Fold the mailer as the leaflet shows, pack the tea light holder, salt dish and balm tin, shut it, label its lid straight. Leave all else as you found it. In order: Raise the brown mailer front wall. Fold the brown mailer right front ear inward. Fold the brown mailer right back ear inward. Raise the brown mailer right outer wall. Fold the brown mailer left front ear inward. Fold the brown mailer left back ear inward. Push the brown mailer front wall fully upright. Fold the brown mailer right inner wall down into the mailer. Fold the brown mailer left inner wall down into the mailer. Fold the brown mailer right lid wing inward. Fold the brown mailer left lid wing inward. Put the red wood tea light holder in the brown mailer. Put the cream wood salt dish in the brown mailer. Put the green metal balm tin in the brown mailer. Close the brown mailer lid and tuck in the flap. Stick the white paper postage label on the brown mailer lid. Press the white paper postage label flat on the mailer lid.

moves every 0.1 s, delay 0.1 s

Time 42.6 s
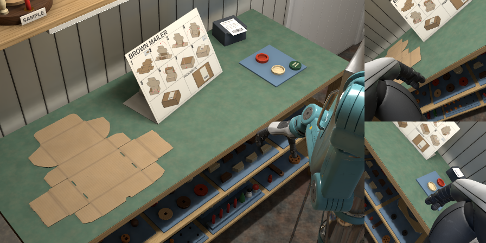C544 R678796634500600500415500552096t515488623i521606624m504606625e711729556 L579803540500600500585500448096t515512623i521394624m504394625e595751454

hold
R487500496 L486499497500501500500
R466500490500499500500 L465497493500502500500
R451500486500498500500 L450496490500503500500
R447500485500498500500 L446496489500504500500
R448501484500498500500 L447496489500504500500
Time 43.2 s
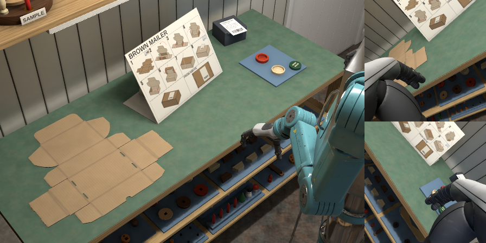C544 R661796628500600500414500550096t515488623i521606624m504606625e708733554 L561802536500600500583500444096t515512623i521394624m504394625e585750449

R448501485500498500500 L448496490500504500500e465493488
R448500485500498501500 L448495490500503500500e464491489
R448500485500498501500 L446496489500503500500
R448501485500498500500e473518497 L446496489500503500500
R449501484500498500500e470518498 L447496489500504500500
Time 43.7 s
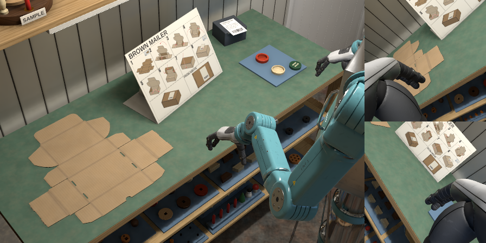C544 R633797619500600500412500547096t515488623i521606624m504606625e696741552 L533800530500600499579500439096t515512623i521394624m504394625e567746443

R448500485500498500500e469516498 L448495489501504500500
R448500485500498500500e474511505 L448496489501503500500
R448500485500497501500e476509509 L452496490500503500500
R449500485e478507512 L460497492
R449501485500498500500e474507512 L475498495500501500500
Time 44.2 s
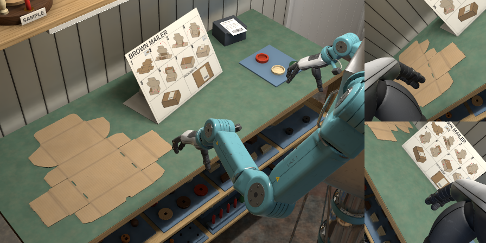C544 R606797611500600500410500544096t515488623i521606624m504606625e682747555 L508798524500600500575500434096t515512623i521394624m504394625e553738441

R449500485500498500500e473506514 L489499498
R449500484500498500500e470506512
R449500485500498501500e469504514
R448501485500498501500e467502515
R448501485500498500500e466500517
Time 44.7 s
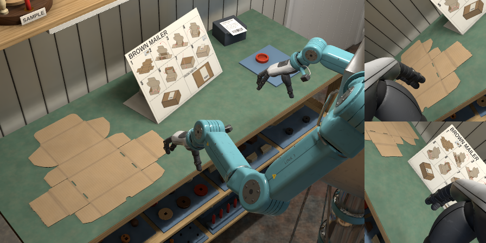C544 R579798602500600500409500541096t515488623i521606624m504606625e665750562 L505798523500600500575500434096t515512623i521394624m504394625e552738441

R448500484500498500500e465498518
R448500484500498501500e464494521
R449500485500498501500e462492518
R449500485500498501500e459489517
R462500488499498501500e469490513
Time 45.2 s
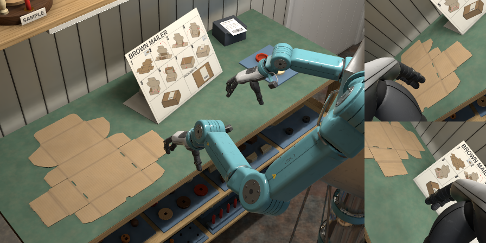C544 R551798593500600500407500537096t515488623i521606624m504606625e645746571 L505798524500600500575500434096t515512623i521394624m504394625e552738441

R483499495
hold
hold
hold
hold
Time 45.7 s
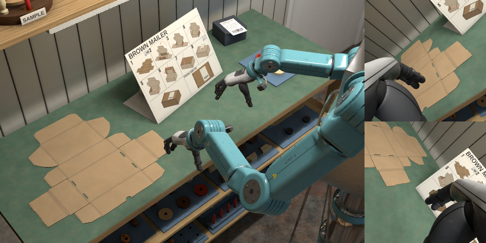C544 R547798592500600500407500537096t515488623i521606624m504606625e641745572 L505798524500600500575500434096t515512623i521394624m504394625e552737441

B500501500
B503505498
R500500500 B507513494
B512522489
B517530486
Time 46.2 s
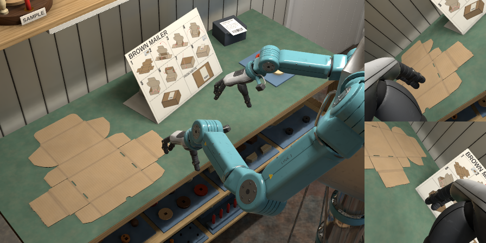C544 R544798590500600500408500538096t515488623i521606624m504606625e637745569 L501797523500600500574500433096t515512623i521394624m504394625e546737440

B522537483
B526544480
B528549477
B531553475
B533556473
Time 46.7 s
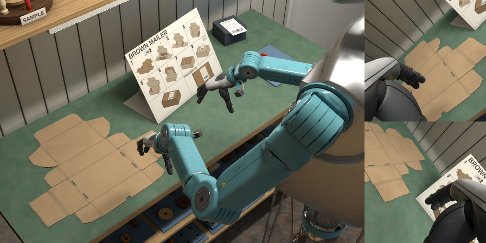C544 R526798584500600500411500545096t515488623i521606624m504606625e618745555 L478797520500600500569500427096t515512623i521394624m504394625e517737434

B534558472
B534558472
B534557473
B532555474
B530552475
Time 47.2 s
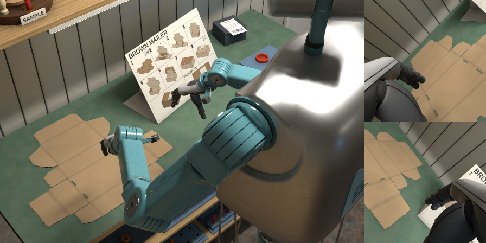C544 R503798578500600500416500555096t515488623i521606624m504606625e592745540 L449798520500600500561500420096t515512623i521394624m504394625e478737430

B528548477
B525542480
B520536483
B516529487
B512521491
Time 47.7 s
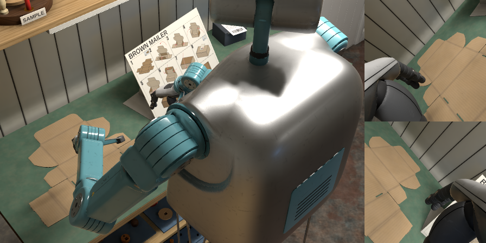C544 R487798575500600500420500560096t515488623i521606624m504606625e573745531 L428798521500600500555500416096t515512623i521394624m504394625e452737429

B507512494
hold
R502500501500500500500
hold
hold
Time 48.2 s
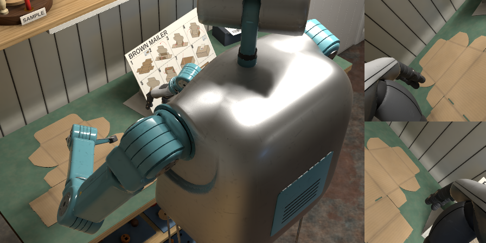C544 R486798575500600500421500561096t515488623i521606624m504606625e570745530 L426797521500600500554500416096t515512623i521394624m504394625e448737429

hold
hold
hold
hold
hold
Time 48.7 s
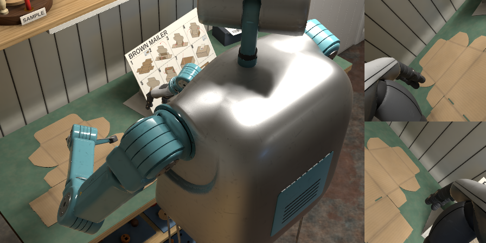C544 R485798575500600500421500561096t515488623i521606624m504606625e570745530 L426798521500600500554500416096t515512623i521394624m504394625e448737429

hold
Re501503500 Le499503499
L500499500
Re501506501 L500499500e498505499
R500499500e501508501 Le497506499
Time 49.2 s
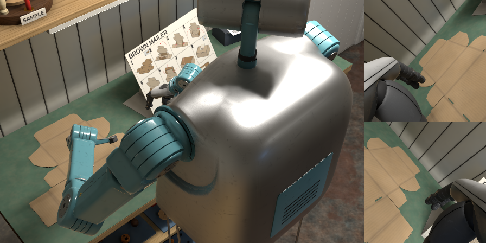C544 R485798575500600500421500561096t515488623i521606624m504606625e570746530 L426797521500600500554500416096t515512623i521394624m504394625e448739429

Re501510502 Le497508499
Re501509502 Le497508499
Re501510502 Le497509499
Re500512502 Le496510499
Re500513503 Le495511499
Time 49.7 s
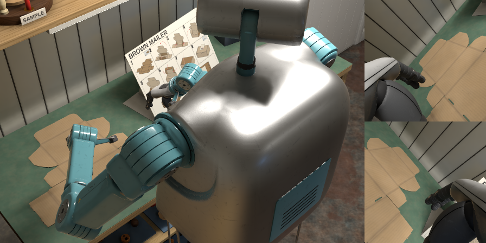C544 R485798575500600500421500561096t515488623i521606624m504606625e571752531 L426797521500600500554500416096t515512623i521394624m504394625e446743428

Re500514503 L500499500e495512499
R500499500e500515503 Le495513499
Re500516504 Le495514500
Re499516505 Le495515500
Re499517505 Le494515501
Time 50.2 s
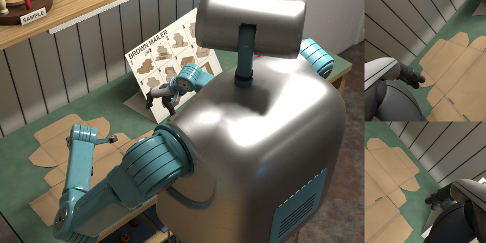C544 R485797575500600500421500561096t515488623i521606624m504606625e571760533 L426797521500600500554500416096t515512623i521394624m504394625e443751428

Re498518505 Le494515501
Re497518505 Le494516502
Re497518506 Le494516502
Re496518506 Le493516502
Re496518506 Le493516503
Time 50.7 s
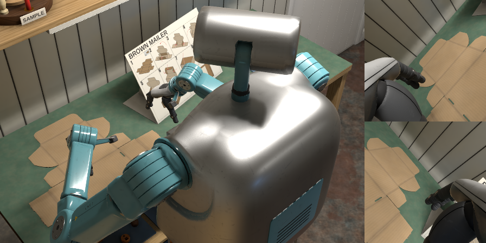C544 R485797575500600500421500561096t515488623i521606624m504606625e570769535 L426797521500600500554500416096t515512623i521394624m504394625e440759428

Re495518507 Le493516504
Re495518507 Le493517504
Re494518507 Le493517505
Re493518508 Le493517505
Re493518508 Le493517506
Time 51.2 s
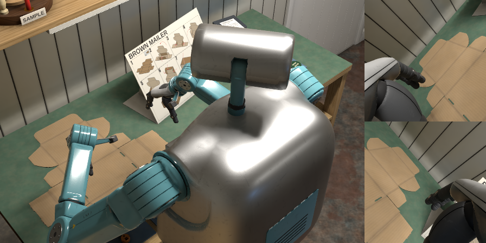C544 R485797575500600500421500561096t515488623i521606624m504606625e567779539 L426797521500600500554500416096t515512623i521394624m504394625e436768430

Re492518508 Le493516506
Re492517508 Le493516507
Re492517509 Le493516507
Re491517509 Le493516508
Re490516509 Le492516508
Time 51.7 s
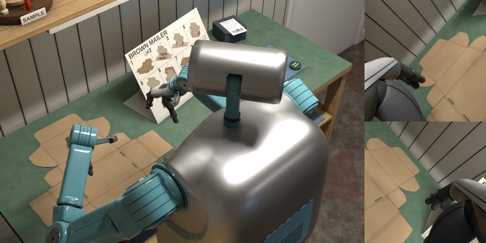C544 R485797575500600500421500561096t515488623i521606624m504606625e563789543 L426797521500600500554500416096t515512623i521394624m504394625e433777433

Re490516510 Le493515509
Re489515510 Le493515509
Re489515510 Le493515510
Re488515510 Le492515510
Re488515510 Le492515511
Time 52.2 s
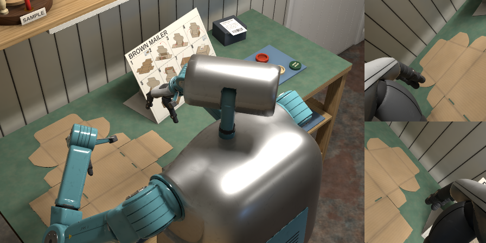C544 R485797575500600500421500561096t515488623i521606624m504606625e557797548 L426797521500600500554500416096t515512623i521394624m504394625e429785438

Re487514511 Le492515512
Re486514511 Le492515512
Re488512514 Le492514513
Re492509518 Le492514514
R499500500e499503527 Le493513514
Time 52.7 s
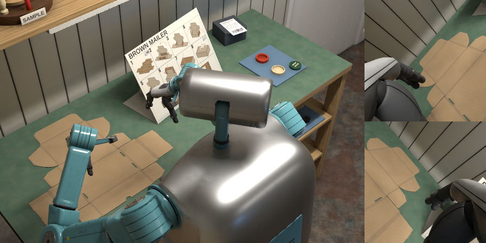C544 R485797575500600500421500561096t515488623i521606624m504606625e551804555 L426797521500600500554500416096t515512623i521394624m504394625e424793444

R500500500e507497535 Le493513514
Re507495534 Le492512514
Re505495527 Le493510513
R500501500e504495522 Le495509511
Re504495518 L500501500e495507510
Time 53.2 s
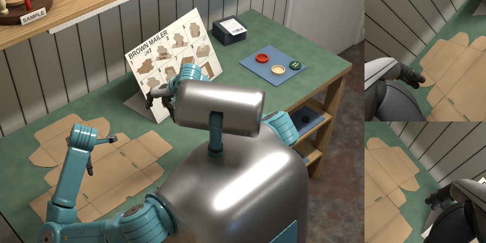C544 R485797575500600500421500561096t515488623i521606624m504606625e553802571 L426797521500600500554500416096t515512623i521394624m504394625e421799451

Re502496516 Le494505508
Re501497513 Le492502505
Re501497511 Le491499503
hold
Re501498507 Le493498501
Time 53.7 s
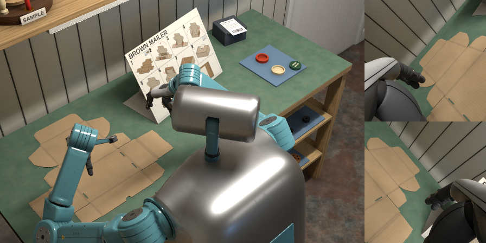C544 R485797575500600500421500561096t515488623i521606624m504606625e553800577 L426797521500600500554500416096t515512623i521394624m504394625e417800454

R500501500 L500501500
Re500499506 Le494499501
hold
hold
hold
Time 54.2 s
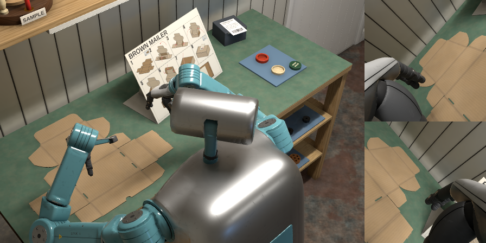C544 R485797575500600500421500561096t515488623i521606624m504606625e554799580 L426797521500600500554500416096t515512623i521394624m504394625e415799454

hold
hold
R485512508499500499500e503493505 L486512509499500499500t500499500e492493489
R471523516498500498500t500505501i500497501m500498500e502487507 L472523518498500499500t500495501i500503501m500502500e487487481
R464529521498501497500t500502501i500498501e494492503 L464529521497500498500t500499500i500502500e492492486
